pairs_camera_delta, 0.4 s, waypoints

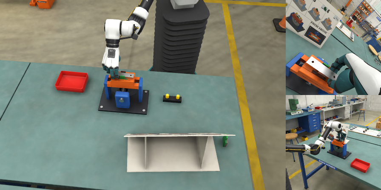R -132 -105 1199, -1 60 80, -10 79 -60, 19, tips 15 30 124, 23 64 125, 6 63 125, -10 40 62, -21 39 56. Base. Camera 1946, 0 -61 -79

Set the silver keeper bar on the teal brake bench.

position x=+6 y=-36 z=-20 rotation rx=-0.1 ry=+0.0 rz=+0.0 grip=-15 thumb thumb_x=+3 thumb_y=+28 thumb_z=-11 index index_x=-1 index_y=-12 index_z=-4 middle middle_x=-1 middle_y=-14 middle_z=-6 ring ring_x=+0 ring_y=+0 ring_z=-4 little little_x=+0 little_y=+0 little_z=-2 | base forward=+0 left=+0 turn_left=+0.0
